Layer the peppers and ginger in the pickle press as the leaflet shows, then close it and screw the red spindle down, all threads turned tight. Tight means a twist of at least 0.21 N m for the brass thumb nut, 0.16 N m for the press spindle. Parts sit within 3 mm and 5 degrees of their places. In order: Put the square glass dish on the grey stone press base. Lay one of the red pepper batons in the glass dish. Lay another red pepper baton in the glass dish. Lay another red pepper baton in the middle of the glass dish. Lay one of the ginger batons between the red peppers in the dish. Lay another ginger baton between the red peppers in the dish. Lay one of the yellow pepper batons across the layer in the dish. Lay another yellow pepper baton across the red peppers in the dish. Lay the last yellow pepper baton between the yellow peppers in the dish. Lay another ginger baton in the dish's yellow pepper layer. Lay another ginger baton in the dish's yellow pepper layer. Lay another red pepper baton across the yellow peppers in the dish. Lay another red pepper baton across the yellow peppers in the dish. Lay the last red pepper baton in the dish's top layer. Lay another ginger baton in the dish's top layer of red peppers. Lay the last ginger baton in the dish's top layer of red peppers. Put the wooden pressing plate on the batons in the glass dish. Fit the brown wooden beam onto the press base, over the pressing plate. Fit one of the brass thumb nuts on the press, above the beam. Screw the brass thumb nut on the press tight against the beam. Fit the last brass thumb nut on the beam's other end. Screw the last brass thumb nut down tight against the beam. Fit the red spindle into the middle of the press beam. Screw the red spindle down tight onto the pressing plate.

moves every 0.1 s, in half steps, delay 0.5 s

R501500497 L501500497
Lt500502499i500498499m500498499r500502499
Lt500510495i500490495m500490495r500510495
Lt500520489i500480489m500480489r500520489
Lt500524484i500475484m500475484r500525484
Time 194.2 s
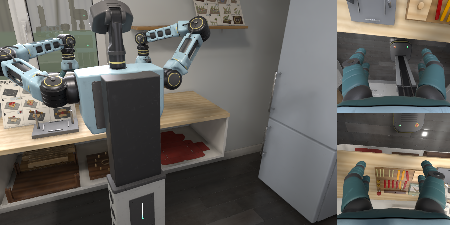C522 R465585575500600500410500456112t519434631i519566631m481566631r481434631e535517546 L374587556500600500590500544112t519566631i519434631m481434631r481566631e335545491

Lt500519486i500479485m500479485r500521485
Lt500511491
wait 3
B503497497
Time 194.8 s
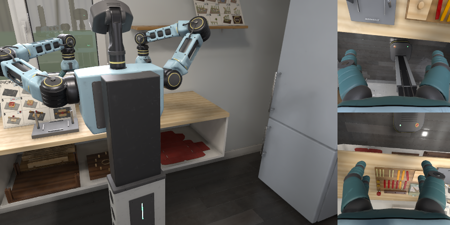C522 R465585575500600500410500456112t519434631i519566631m481566631r481434631e535517546 L374587556500600500590500544112t519590617i519411618m481411618r481589618e335545491

B509489488
B518477475
B527466463
B533457454
B537451448
L503498501 B538449446
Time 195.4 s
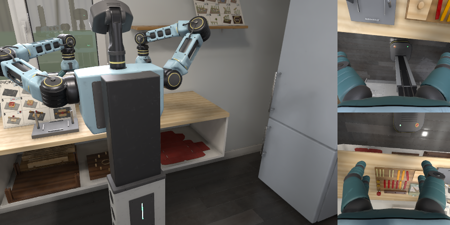C522 R466584576500600500410500456112t519434631i519566631m481566631r481434631e537517547 L374587557500600500590500544112t519595613i519406613m481406613r481594613e336545495

B538450448
B534455453
B529463460
B521473470
B512485483
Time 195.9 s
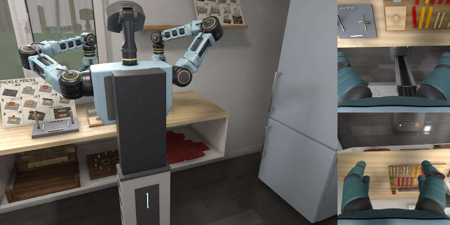C522 R493585596500600500405500470112t519434631i519566631m481566631r481434631e560517556 L400588591500600500595500530112t519595613i519406613m481406613r481594613e354545537

hold
hold
hold
hold
R506502506
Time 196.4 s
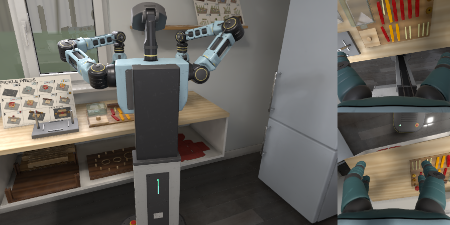C522 R521585610499600500401499483112t519434631i519566631m481566631r481434631e578517561 L428587618500600500599501517112t519595613i519406613m481406613r481594613e371545566

hold
hold
hold
hold
hold
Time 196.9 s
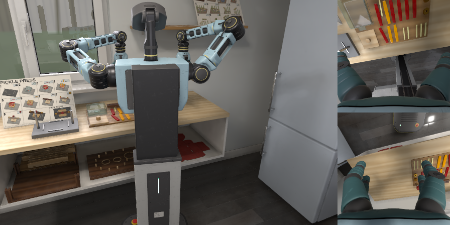C522 R521585610500600500401500484112t519434631i519566631m481566631r481434631e580517561 L428587618500600500599500516112t519595613i519406613m481406613r481594613e373545568

hold
hold
L492506501t500487509i500513509m500513509r500487509
L480516503500498500500
L460534512500496500500t500488507i500513508m500513508r500487508
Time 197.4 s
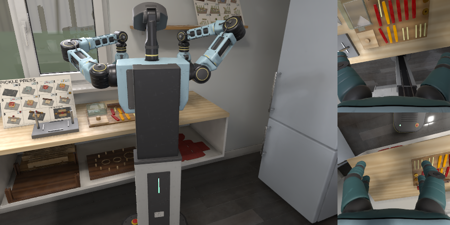C522 R522585610500600500401500484112t519434631i519566631m481566631r481434631e580517561 L429587619500600500599500516112t519595613i519406613m481406613r481594613e373545568

L439552519500492500500t500499501i500505503m500505503r500496503
L419570528500490500500t500489505i500520509m500520509r500481509
L405582532500488500500t500496502i500505503m500505503r500495503
L396590536503488501500t500485506i500521508m500521508r500479508
L392594537503488501500t500504498i500493496m500493496r500506496
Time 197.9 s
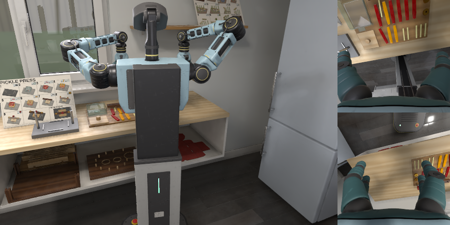C522 R522585610500600500401500484112t519434631i519566631m481566631r481434631e580517561 L427588619500600500599500516112t519584621i519415620m481415620r481585620e372546567

L390594538503488501500
L390596536501488502500
L390594538501488502500
L390596538501488502500
L390596538503488501500e499528504
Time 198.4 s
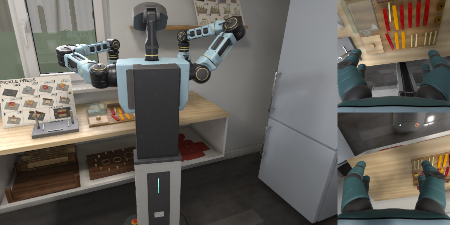C522 R522585610500600500401500484112t519434631i519566631m481566631r481434631e580517561 L412602625501600499597500523112t519573626i519431628m481431628r481570628e366554563

L394596536503488501500r500501500e504532511
L407596530503490503500e506534511
L426594523503492503500e510536516
L452580514
L474560509503496501500
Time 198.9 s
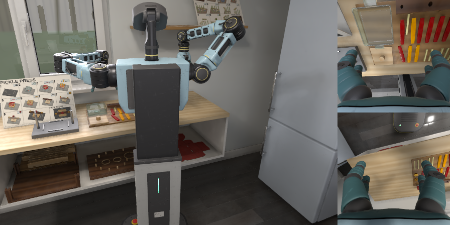C522 R522585610500600500401500484112t519434631i519566631m481566631r481434631e580517561 L391620633501600499595500530112t519580622i519421622m481421622r481579622e364562562

L491536503
hold
hold
hold
hold
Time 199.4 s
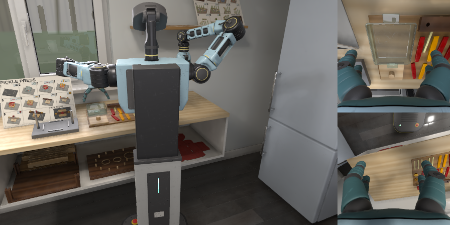C522 R522585610500600500401500484112t519434631i519566631m481566631r481434631e580517561 L376638638500600499593500536112t519580622i519421622m481421622r481580622e365568564

hold
hold
L501496497
hold
hold
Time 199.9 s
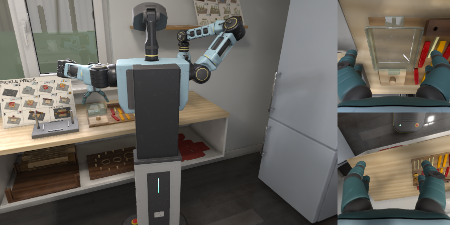C522 R522585610500600500401500484112t519434631i519566631m481566631r481434631e580517561 L375641639500600500593500536112t519580622i519421622m481421622r481580622e365568564

hold
L501498497
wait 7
L501508497
L501518497
L502534499
L502544499
L501546497
L501540497
hold
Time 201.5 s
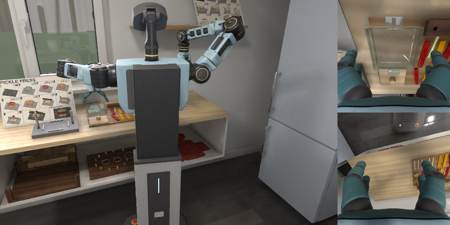C522 R522585610500600500401500484112t519434631i519566631m481566631r481434631e580517561 L375642638500600500593500536112t519580622i519421622m481421622r481580622e365569564

hold
L501504497
Lt500494504i500504503m500504503r500494504
hold
Lt500494504
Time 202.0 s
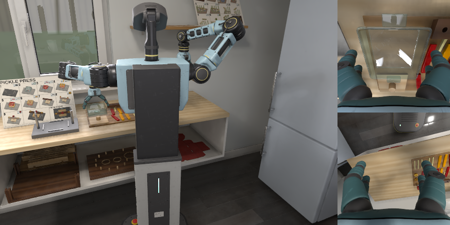C522 R522585610500600500401500484112t519434631i519566631m481566631r481434631e580517561 L375650639500600500593500536112t519580622i519421622m481421622r481580622e366572566

Lt500495503i500504503m500504503r500495503
Lt500495503i500504503m500504503r500495503
Lt500499500i500504503m500504503r500495503
Lt500501500i500505503m500505503r500501500
Lt500493503i500509504m500509504r500491504
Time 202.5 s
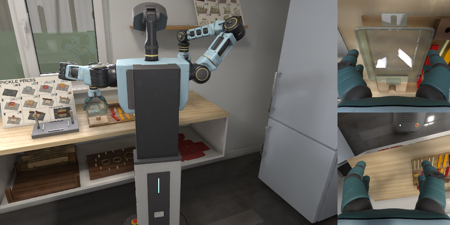C522 R522585610500600500401500484112t519434631i519566631m481566631r481434631e580517561 L375651639500600500593500536112t519575626i519424625m481424625r481575626e366572566

Lt500478507i500530508m500530508r500469508
Lt500463508i500550507m500550507r500447507
Lt500460507i500557504m500557504r500441504
hold
hold
L499492498
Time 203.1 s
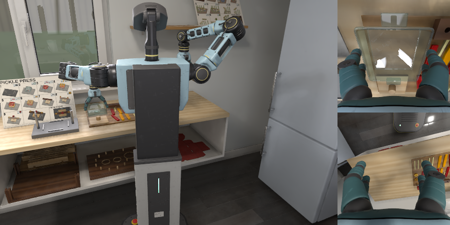C522 R522585610500600500401500484112t519434631i519566631m481566631r481434631e580517561 L375650638500600500593500536112t519573627i519428628m481428628r481573627e366572566

L499476498
L499446498
L499416498
L500392494
L498378488
L485376474
L470382455
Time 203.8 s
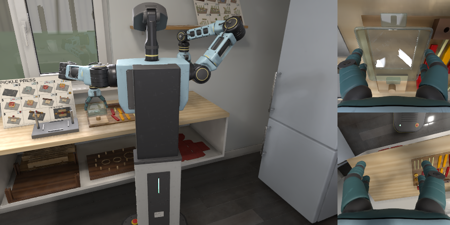C522 R522585610500600500401500484112t519434631i519566631m481566631r481434631e580517561 L375650638500600500593500536112t519569629i519429628m481429628r481570629e366572566

L451394430
L437408409
L426426394
L418444384
L414464379498498501500
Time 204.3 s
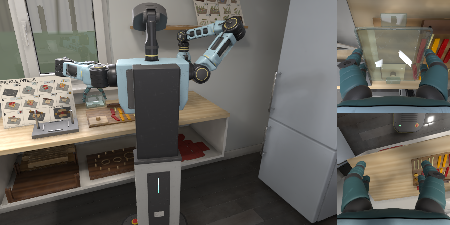C522 R522585610500600500401500484112t519434631i519566631m481566631r481434631e580517561 L374632637500600500593500536112t519569629i519429628m481429628r481570629e363565562

L413478376
L412488374
L412492374
L412496372
L412496374
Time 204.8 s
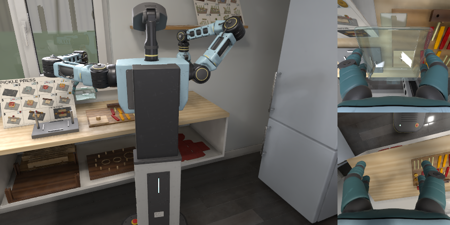C522 R522585610500600500401500484112t519434631i519566631m481566631r481434631e580517561 L361615620500600501593500536112t519569629i519429628m481429628r481570629e354563540

L417496381
L424496391
L443496414e513520440
L460496438e511520458
L479496463e506514479
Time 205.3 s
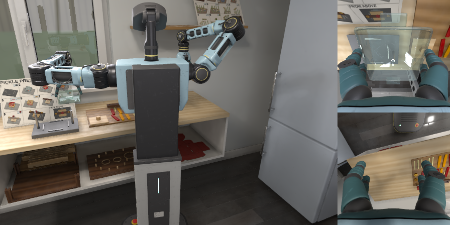C522 R521585610500600500401500484112t519434631i519566631m481566631r481434631e580517561 L346613599500600501593500537112t519569629i519429628m481429628r481570629e352566522

L491496480
hold
hold
hold
hold
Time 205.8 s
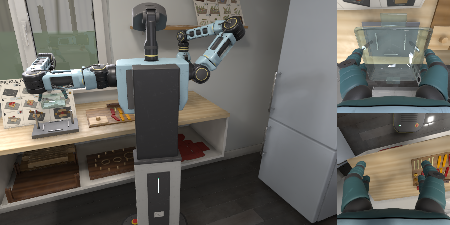C522 R521585610500600500401500484112t519434631i519566631m481566631r481434631e580517561 L332613579500600501593500537112t519569629i519429628m481429628r481570629e354571506

hold
hold
L504494499
hold
Lt500461506i500556504m500556504
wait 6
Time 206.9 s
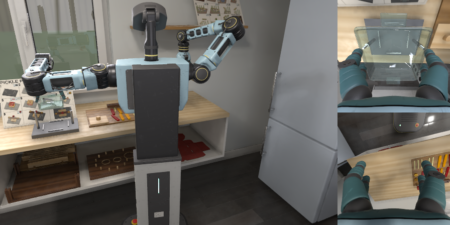C522 R522585610500600500401500484112t519434631i519566631m481566631r481434631e580517561 L331613578500600500593500537112t519569629i519429628m481429628r481570629e354571506

hold
L504508499
L504524499
L504556501
L503582501502502499500
L504608501
L504620499
L504616499
L503602497
L503576497
L503554497
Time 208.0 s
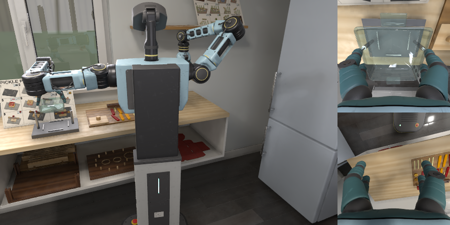C522 R522585610500600500401500484112t519434631i519566631m481566631r481434631e580517561 L331620578500600500593500537112t519569629i519429628m481429628r481570629e354571506

L503530497
hold
hold
hold
hold
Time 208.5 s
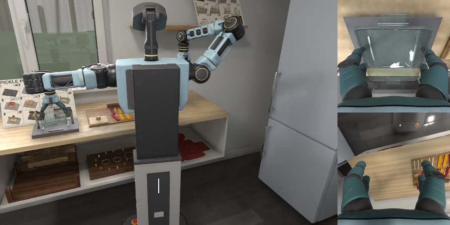C522 R521585610500600500401500484112t519434631i519566631m481566631r481434631e580517561 L331643579500600500593500536112t519569629i519429628m481429628r481570629e354571507

L503500497
L503496497
L501494497
L501494496
L501494496
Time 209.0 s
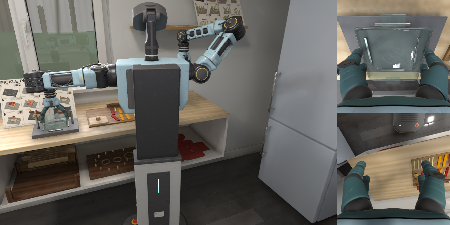C522 R522585610500600500401500484112t519434631i519566631m481566631r481434631e579517562 L331645579502600501593498536112t519569629i519429628m481429628r481570629e354571508

hold
L501496497
L502500499
L504502499
L504502499
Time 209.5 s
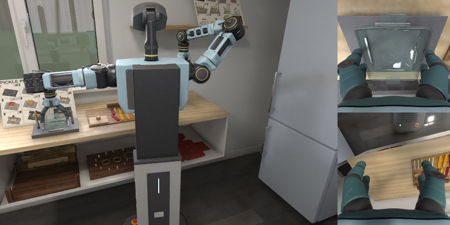C522 R522585610500600500401500484112t519434631i519566631m481566631r481434631e580517561 L331645578501600501593499536112t519569629i519429628m481429628r481569629e354571507

L503500497
hold
hold
L502496499
hold
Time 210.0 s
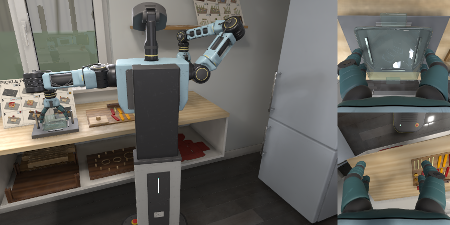C522 R522585610500600500401500484112t519434631i519566631m481566631r481434631e580517561 L331646578500600501593500536112t519569629i519429628m481429628r481569629e354571508

hold
L504498499t500470506i500542507m500542507r500458506
Lt500490504i500514505m500514505r500486505
Lt500501499i500499499m500499499r500501499
Lt500503498i500497498m500497498r500503498
Lt500505497i500496497m500496497r500505497
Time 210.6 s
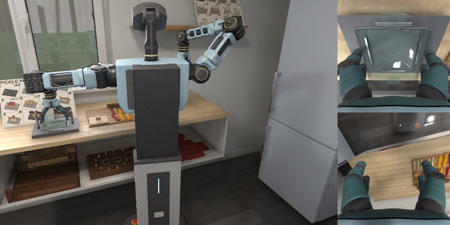C522 R522585610500600500401500484112t519434631i519566631m481566631r481434631e580517561 L331646578500600501593500536112t519569629i519429628m481429628r481569629e354571508

L501496497
Lt500502499i500497498r500503498
Lt500502499m500498499r500503498
Lt500503498
L502490499r500502498
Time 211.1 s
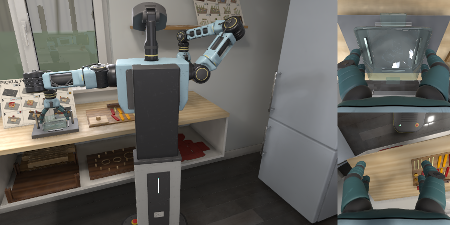C522 R522585610500600500401500484112t519434631i519566631m481566631r481434631e580517561 L331646578500600501593500536112t519572627i519426626m481426626r481572627e354571508

L502480499r500502499
L504464499e504508492
L503450497t500496503i500505503m500506504r500497503
L503428497t500490507i500511507m500512507r500490507
L502410499m500512506r500489507
L502402499t500489505i500511505m500512504r500487505
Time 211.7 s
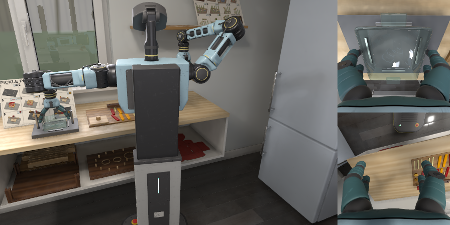C522 R522585610500600500401500484112t519434631i519566631m481566631r481434631e579517561 L331646578500600501593500536112t519577624i519423624m481423624r481577624e354571507

L502404499t500487502i500512502m500511502r500486503
L502422499t500488501i500512501m500514501r500488501
L503442497t500488500i500512500m500513500r500488500
L503464497t500489500i500511500m500512500r500489500
Lt500489500i500511500m500511500r500489500
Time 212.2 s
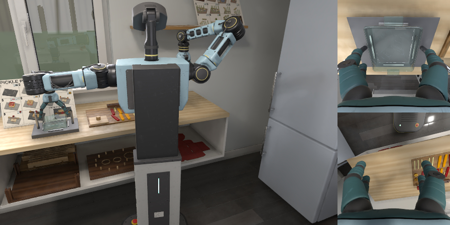C522 R522585610500600500401500484112t519434631i519566631m481566631r481434631e579517562 L331634578500600501593500536112t519569630i519432630m481432630r481569629e355572505

L502492499t500489500i500511500m500512500r500489500
L502496499t500489500i500511500m500512500r500489500
Lt500489500i500511500m500512500r500489500
Lt500489500i500511500m500512500r500489500
Lt500488500i500511500m500512500r500488500
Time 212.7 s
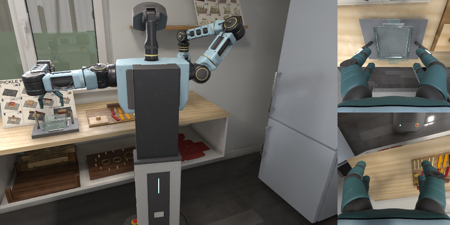C522 R522585610500600500401500484112t519434631i519566631m481566631r481434631e579517562 L331622578500600501593500536086t519550631i519448631m481450631r481552631e355571505

Lt500488500i500512500m500512500r500488500
Lt500489500i500512500m500511500r500488500
Lt500494500i500511500m500506500r500489500
Lt500496500i500506500m500505500r500494500
Lt500497499i500504499m500504499r500497499
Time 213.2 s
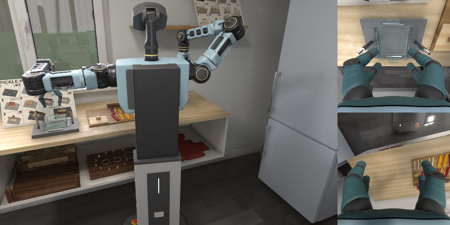C522 R522585610500600500401500484112t519434631i519566631m481566631r481434631e579517561 L331621578500600501593500536058t519536631i519462631m481465631r481538631e354571505

Lt500499500m500502500r500498500
L511498502500498500500i500502500
L523498507i500501500r500499500
L549498519500496500500
L574498530500494500500
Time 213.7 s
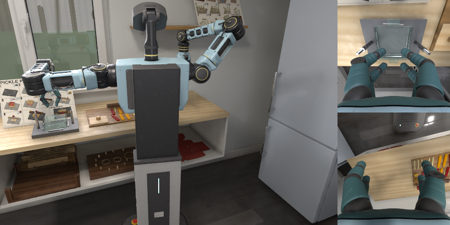C522 R522585610500600500401500484112t519434631i519566631m481566631r481434631e579517562 L331621578500600501593500536028t519522631i519477632m481478631r481522631e354571505

L602498543500492500500
L621498551500490500500
L635498555500488500500
L640498558500488500500
L643498559499488498500
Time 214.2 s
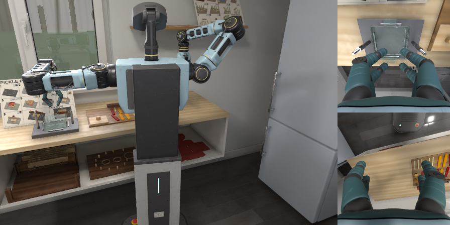C522 R522585610500600500401500484112t519434631i519566631m481566631r481434631e579517561 L336621581500600501593500538026t519521631i519479631m481479631r481521631e354571506

L645498558501488497500
L645502558501488497500
Re498500501 L645506558501488497500e502474603
L643516559499488498500
L638526558500488500500
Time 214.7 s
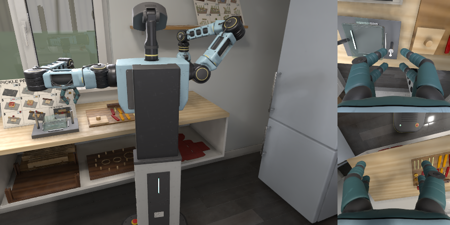C522 R522585610500600500401500484112t519434631i519566631m481566631r481434631e579517562 L360621591499600500590501544026t519521631i519479631m481479631r481521631e352568515

L636540557500488500500
L633552554502488499500
L623566551501488497500
L610578545501490497500
L586590534
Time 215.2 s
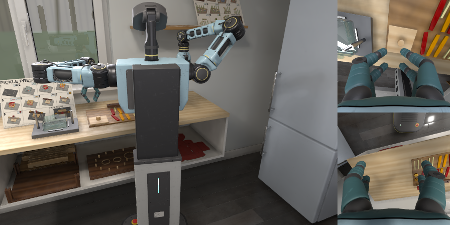C522 R522585610500600500401500484112t519434631i519566631m481566631r481434631e579517561 L386623603499600500586501551026t519521631i519479631m481479631r481521631e353564535

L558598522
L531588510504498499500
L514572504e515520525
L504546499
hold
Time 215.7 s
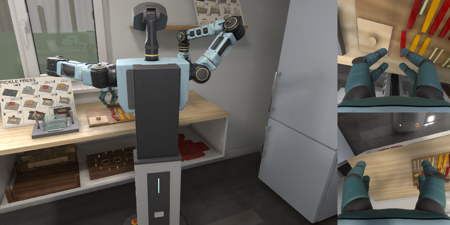C522 R522585610500600500401500484112t519434631i519566631m481566631r481434631e579517561 L408636613499600499582501557026t519521631i519479631m481479631r481521631e360564556

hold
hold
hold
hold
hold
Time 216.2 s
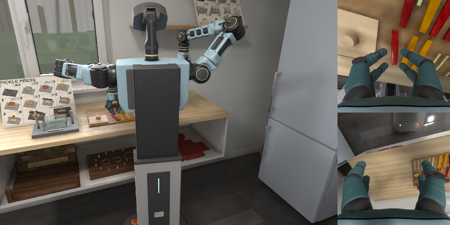C522 R522585610500600500401500484112t519434631i519566631m481566631r481434631e580517561 L412649614500600500582500558026t519521631i519479631m481479631r481521631e363568561

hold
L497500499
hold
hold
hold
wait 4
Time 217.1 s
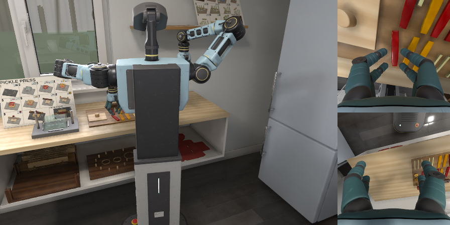C522 R522585610500600500401500484112t519434631i519566631m481566631r481434631e579517561 L412649614500600500582500558026t519521631i519479631m481479631r481521631e363568561

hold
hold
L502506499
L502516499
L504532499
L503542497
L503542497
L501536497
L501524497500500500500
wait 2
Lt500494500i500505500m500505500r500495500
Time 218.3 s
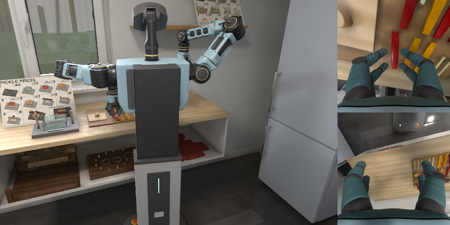C522 R522585610500600500401500484112t519434631i519566631m481566631r481434631e579517561 L412653614500600500582500558026t519521631i519479631m481479631r481521631e364570562

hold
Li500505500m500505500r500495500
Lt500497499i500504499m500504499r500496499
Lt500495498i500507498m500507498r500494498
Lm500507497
